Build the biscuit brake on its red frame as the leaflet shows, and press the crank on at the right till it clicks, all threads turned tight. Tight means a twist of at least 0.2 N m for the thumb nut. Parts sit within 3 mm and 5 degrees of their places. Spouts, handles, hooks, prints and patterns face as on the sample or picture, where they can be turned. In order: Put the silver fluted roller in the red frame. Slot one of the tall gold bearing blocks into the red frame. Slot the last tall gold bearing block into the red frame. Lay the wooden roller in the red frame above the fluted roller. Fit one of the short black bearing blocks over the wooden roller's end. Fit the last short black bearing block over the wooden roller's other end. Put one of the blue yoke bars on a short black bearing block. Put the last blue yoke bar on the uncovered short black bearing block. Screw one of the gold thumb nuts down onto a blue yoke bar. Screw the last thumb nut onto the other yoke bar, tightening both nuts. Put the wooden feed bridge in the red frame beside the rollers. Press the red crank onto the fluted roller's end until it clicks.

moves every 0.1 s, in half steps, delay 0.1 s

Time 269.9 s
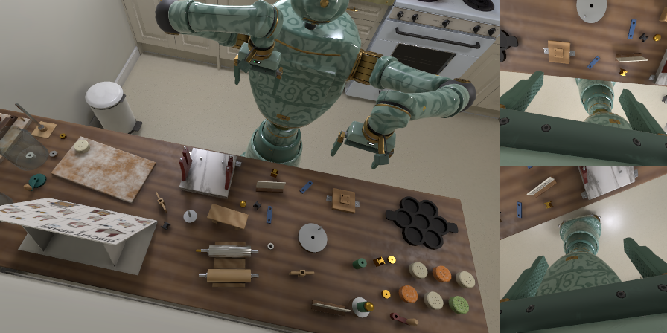C561 R517659409500600500405500530110e454625438 L588667351500600499405500530110e650632384

hold
R510500501500500494500
R523502501501500484500
R550502501506504466500 L499498502
R581498502511508445500 L499498502
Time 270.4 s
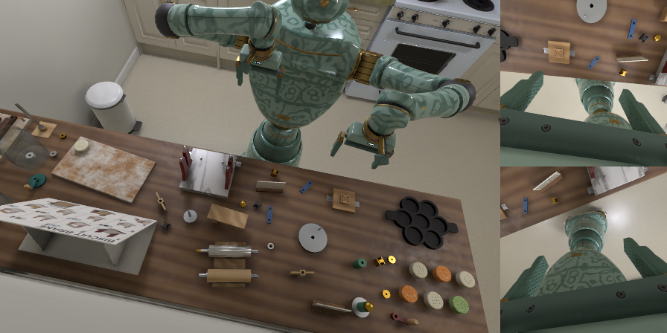C561 R521659409509600500405509531110e454628437 L588668351500600499404500530110e650632383

R597482504516514432500
R600460509523520425500
R591440509530526423500
R579424507538528424500
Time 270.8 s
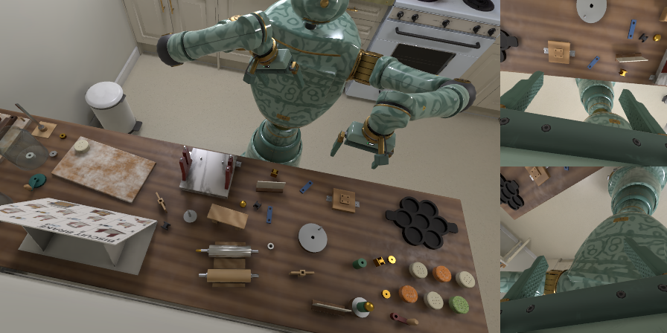C561 R541653410557582510424547545110e453645427 L588667351500600499405500530110e650632383

R563412500543526427500
R547404491546526430500
R529400482550528432500
R512396474556526433500
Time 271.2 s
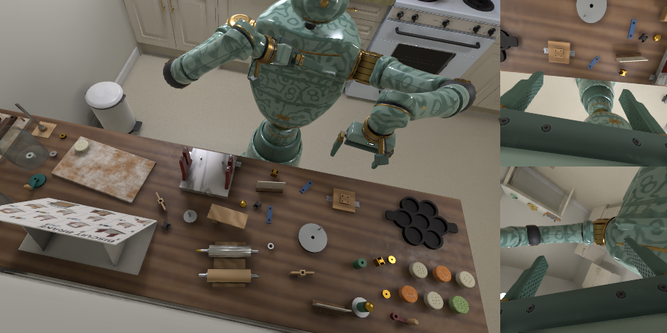C561 R554631409594531514471554579110e455666421 L588667351500600499405500530110e650632383

R494398465557524436500
R480402454558522438500
R464412445562520441500
R450422437564520442500
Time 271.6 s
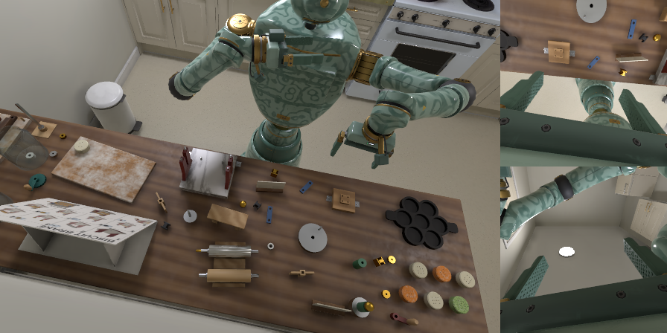C561 R551612401599488503500524597110e457675421 L588667351500600499405500530110e650632383

R437434431564518442500
R429446424564516442500
R420462419564516442500
R413478415565514444500
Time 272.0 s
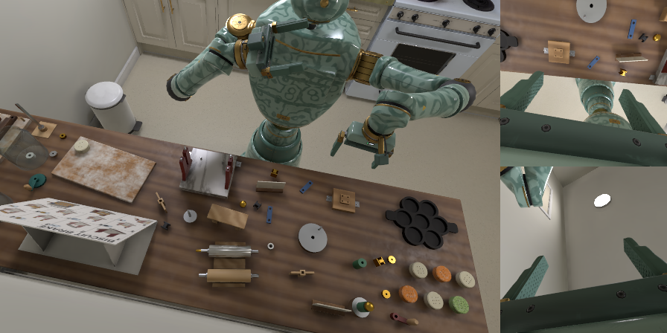C561 R537599385586454476511472595110e454680424 L588667351500600499405500530110e650632383

R408496416565512444500
R402512418565512444500e421376595
R393530419565514443500e445400584
R388548416567516443500e468430564
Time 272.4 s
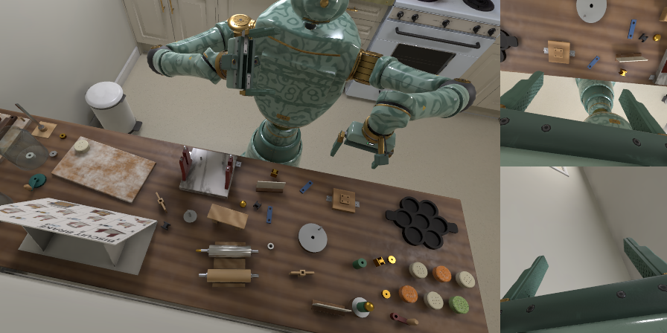C561 R518599366561444444496428569110e439665439 L588667351500600499404500530110e650632384

R394570422567516445500
R399584432566516447500
R406598444566516447500
R413610457566516447500
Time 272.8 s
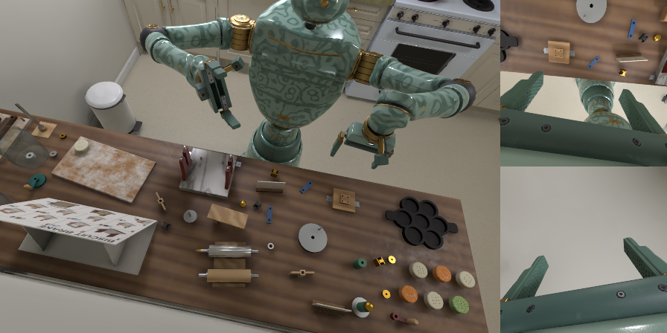C561 R497615350534461415467410528110e433655450 L588667351500600499405500530110e650632383

R421622470566518449500
R428628482563518452500e494480527 Le500500500
R437630495562518454500e496478526
R443634510561518456500e494486525
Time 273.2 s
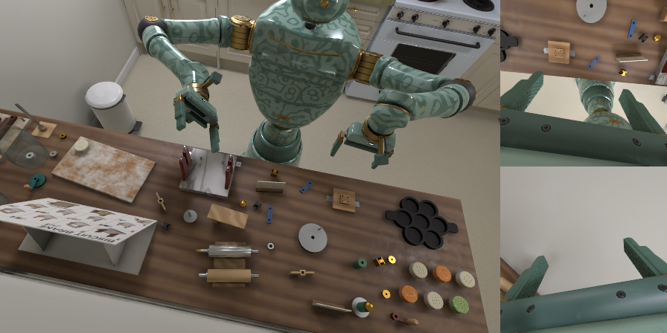C561 R479645343513503401433427489110e431651458 L588667351500600499405500530110e650632383

R451634525562520460500e496490522
R457632537562520462500e496492520
R464628550559520465500e496494520
R470620558557520471500e497494518
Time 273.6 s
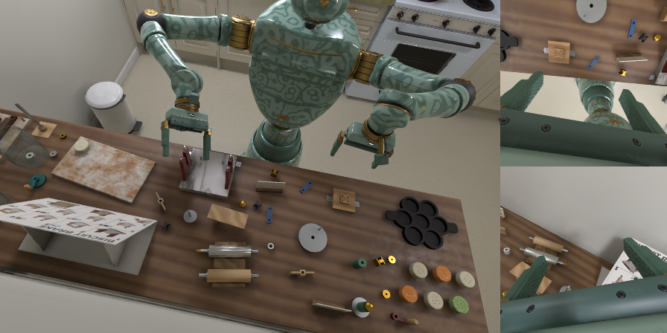C561 R470671349506539408415454475110e430650461 L588667351500600499405500530110e650632383

R477594554546516478500
R486562540534512485500
R493532523519506493500
R499512510507502498500
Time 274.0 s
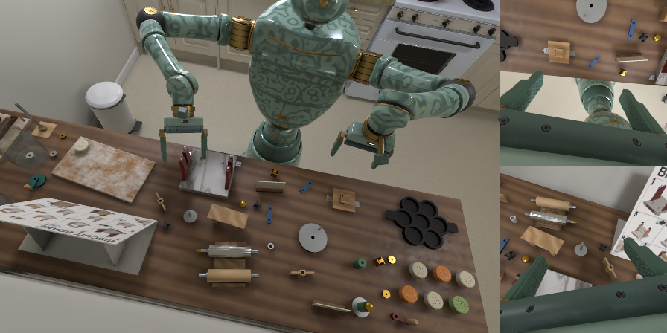C561 R465689359505564424407475473110e429650465 L588667351500600499404500530110e650632383

hold
R500498500
R500498500500500500460
R510500503502498501460
R524506505507496504460
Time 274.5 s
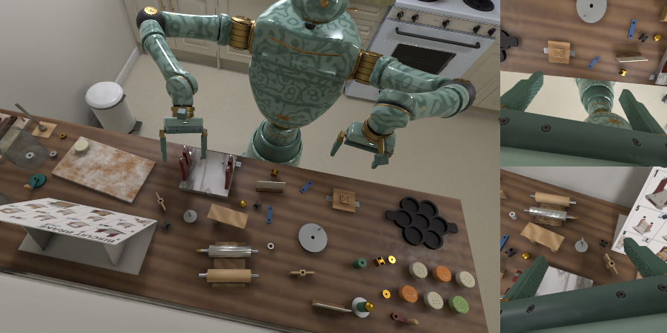C561 R465690359505566425407476473104e429650465 L588667351500600499405500530110e650632383

R545512510512492510470
R570520517518486516500
R587526522524482518500
R594530522524480518500e539462432
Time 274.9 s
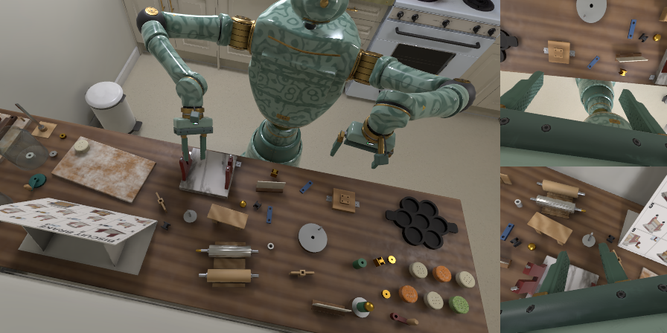C561 R474693361504572431410472465044e431647459 L588667351500600499405500530110e650632383

R594534522524480518500e546458430
R594536522526478516500
R594538522527476514500
R592542522526476512500
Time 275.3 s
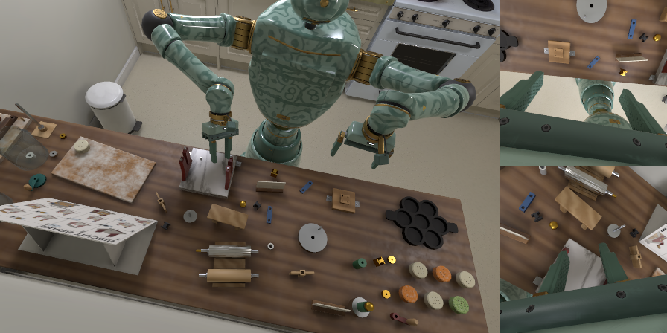C561 R495701367503584447422469446044e441639444 L588667351500600499404500530110e650632383

R589544523526476512500
R587546524526476512500
R587548524526474510500
R586550526525474508500
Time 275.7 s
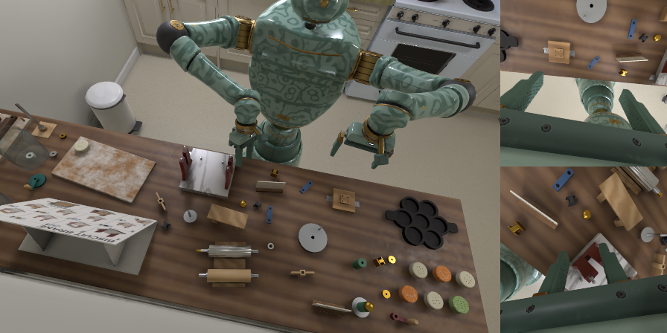C561 R517713372502594467438475425044e460637425 L588667351500600499405500530110e650632383

R584554527525474508500
R582556527525474506500
R578556526526476504500
R570558525524476503500
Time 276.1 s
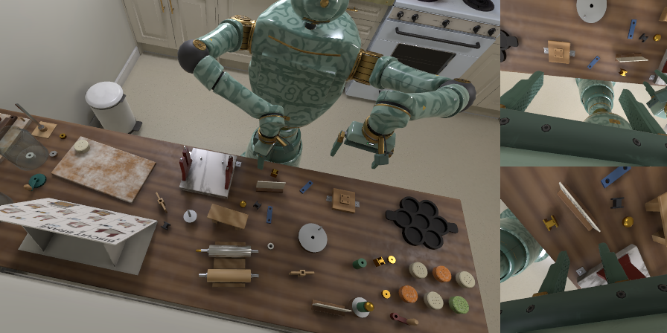C561 R533723378501599484454486413044e472642416 L588667351500600499405500530110e650632383

R552552522518480501500
R531538516513486500500
R514522508506492500500
hold
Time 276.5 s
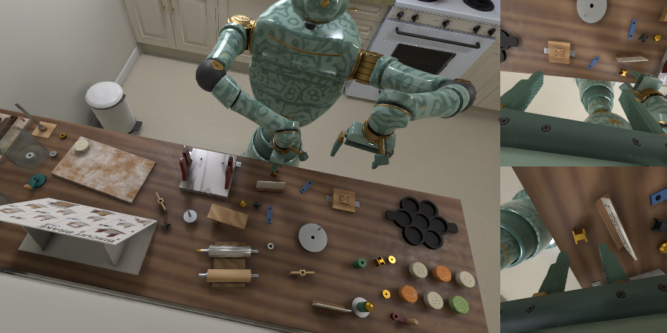C561 R545735382500600500468500405044e484653409 L588667351500600499405500530110e650632383

hold
hold
hold
R500510500
R502522501500502500500
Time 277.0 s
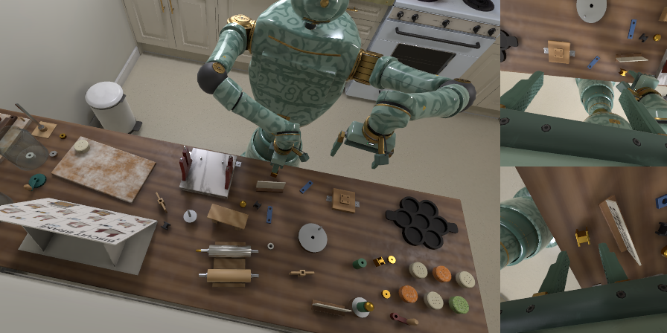C561 R545736382500600500468500405044e484653408 L588667351500600499405500530110e650632383

R504538501500504500500
R504550499
R502548501
R499538502
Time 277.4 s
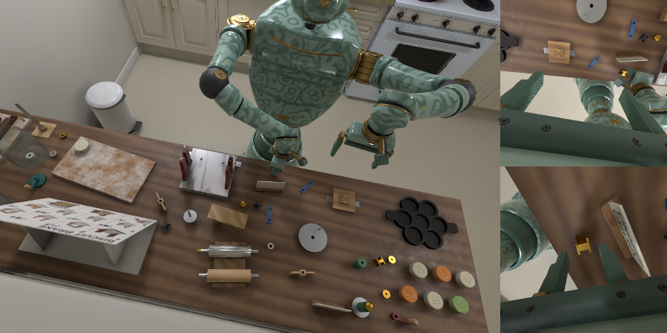C561 R546743382500600500467500406044e485658407 L588667351500600499404500530110e650632383

R500528500
R501518502
R499508502
hold
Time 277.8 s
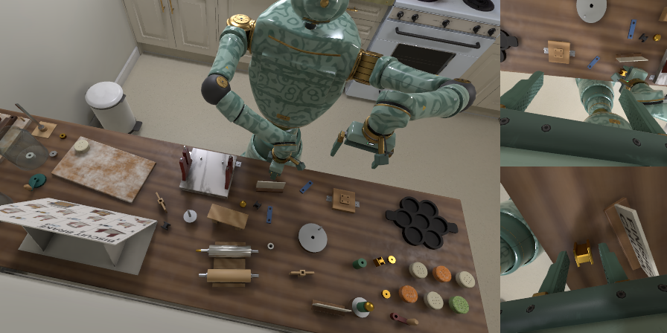C561 R546750382500600500467500406044e486663407 L588667351500600499405500530110e650632383

hold
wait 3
R502498501
hold
hold
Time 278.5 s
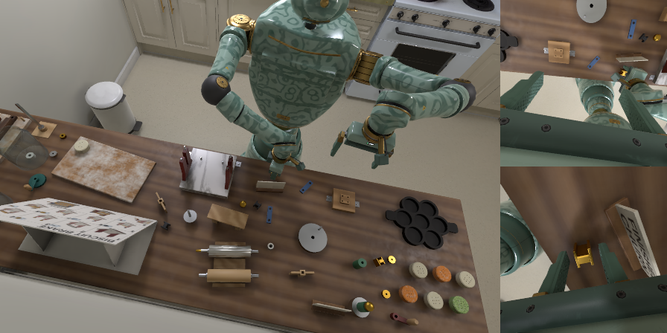C561 R546750382500600500467500406044e486663407 L588667351500600499405500530110e650632383

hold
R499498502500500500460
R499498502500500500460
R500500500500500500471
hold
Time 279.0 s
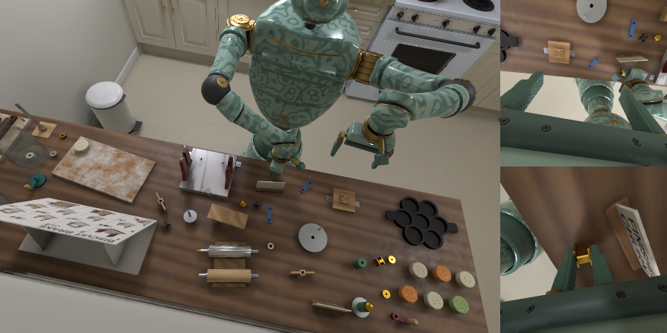C561 R546750382500600500467500406021e486663407 L588667351500600499405500530110e650632383

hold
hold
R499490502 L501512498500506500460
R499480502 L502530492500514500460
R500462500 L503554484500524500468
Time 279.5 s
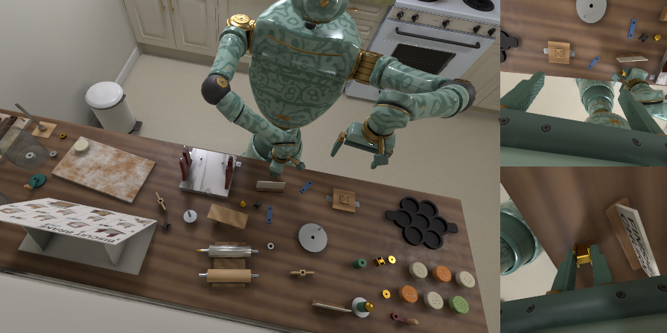C561 R546749383500600500467500406021e486662407 L588669350500600499406500533077e650634382

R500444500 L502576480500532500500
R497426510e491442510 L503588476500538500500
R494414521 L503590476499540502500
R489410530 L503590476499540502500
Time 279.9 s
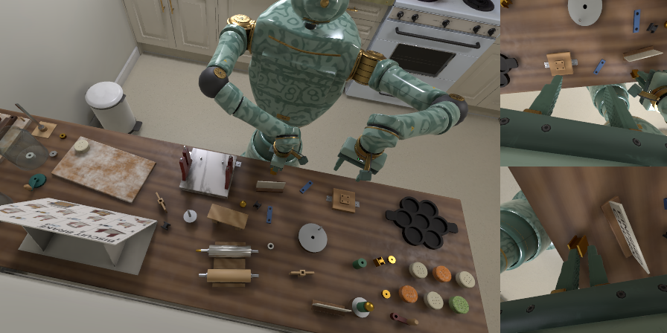C561 R546738383500600500467500406000e484654408 L589684346500600500415500552060e651644379

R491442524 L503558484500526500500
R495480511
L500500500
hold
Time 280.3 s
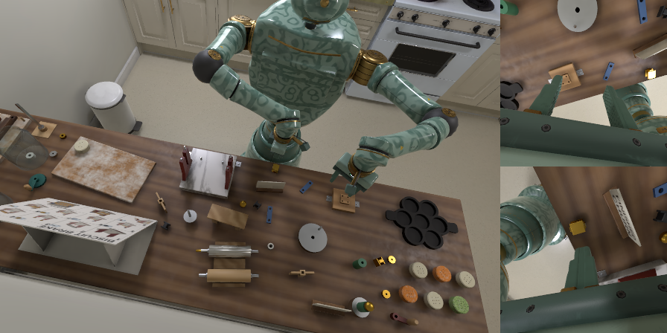C561 R544726387500600500467500406000e481644411 L589697342500600500426500568060e652654377

R499500502500500500540
R501500502498494501540
R503502503496482501536
R504506507493464504500
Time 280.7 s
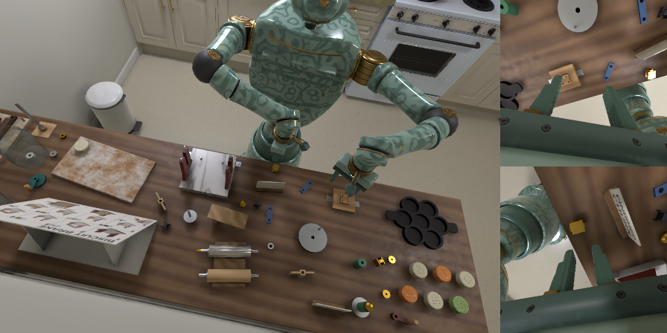C561 R544726388500600499469499405039e481644411 L589697342500600500426500567060e652654377

R507512512489444507500
R510514514486430510500
R510514516486426512500
R512514516487424515500
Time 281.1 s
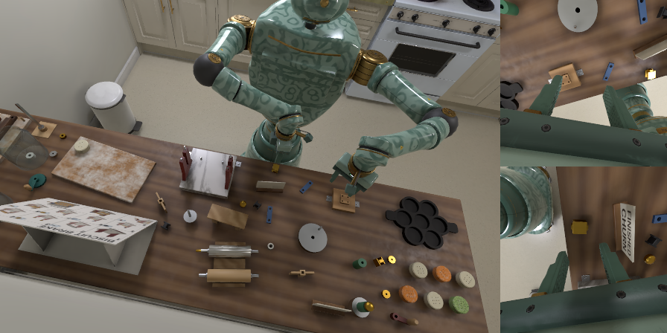C561 R545729390496599489515489402045e482648410 L589697342500600500426500567060e652654377

R512514516487424517500
R511512518487424521500
R509512517489426524500
R510514516491430524500
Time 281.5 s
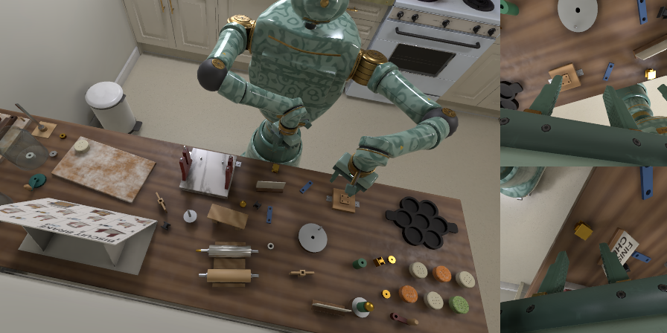C561 R547731393493597477563486423045e485650409 L589697342500600500426500567060e652654377

R509514513490432526500
R506512508491444522500
R503510505495464515500
R501506502497480510500
